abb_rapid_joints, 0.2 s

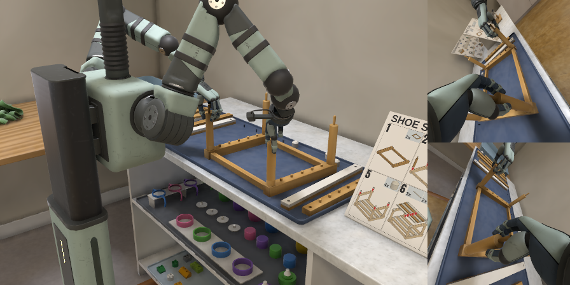R joints 156 1 -45 131 -59 -21 -69, 376 -259 156, 0 0 -100, 59 81 0, 27, tips 11 19 104, 21 60 105, 5 58 105, -8 35 48. L joints 144 38 45 130 23 -11 -61, 391 66 157, 1 1 -100, -40 92 0, 21, tips 14 -25 104, 20 -56 105, 5 -59 105, -8 -34 55. Torso joints 676. Base. Camera -428 -1072 634, 55 75 -38, 80 -60 -2
T_ROB_R: MoveAbsJ [155.8,0.8,-45.1,130.7,-59.0,-21.5,-68.7], vmax, fine, tool0;
T_ROB_R: g_MoveTo 27.2;
T_ROB_R: Set_thumb [10.5,19.3,104.4];
T_ROB_R: Set_index [20.6,59.8,105.4];
T_ROB_R: Set_middle [5.1,58.4,104.7];
T_ROB_R: Set_ring [-8.5,34.9,48.3];
T_ROB_L: MoveAbsJ [144.1,37.6,45.3,130.1,23.3,-11.4,-61.0], vmax, fine, tool0;
T_ROB_L: g_MoveTo 20.5;
T_ROB_L: Set_thumb [13.7,-24.6,104.2];
T_ROB_L: Set_index [20.0,-56.0,105.4];
T_ROB_L: Set_middle [4.8,-59.4,104.7];
T_ROB_L: Set_ring [-8.2,-33.5,54.7];
Set_torso [676.0];
Set_base [0.0,0.0,0.0];

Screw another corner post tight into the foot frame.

T_ROB_R: MoveAbsJ [150.7,4.8,-41.7,119.3,-64.5,-36.8,-81.0], vmax, fine, tool0;
T_ROB_R: g_MoveTo 28.4;
T_ROB_R: Set_thumb [11.5,18.5,104.4];
T_ROB_R: Set_index [20.6,60.2,105.3];
T_ROB_R: Set_middle [5.1,58.8,104.7];
T_ROB_R: Set_ring [-8.5,33.9,52.3];
T_ROB_L: MoveAbsJ [139.4,35.7,44.4,119.8,18.0,-31.3,-86.0], vmax, fine, tool0;
T_ROB_L: g_MoveTo 4.5;
T_ROB_L: Set_thumb [13.2,-32.3,102.3];
T_ROB_L: Set_index [19.2,-51.8,104.5];
T_ROB_L: Set_middle [4.9,-55.8,104.1];
T_ROB_L: Set_ring [-8.2,-33.5,52.2];
Set_base [0.1,0.0,0.0];
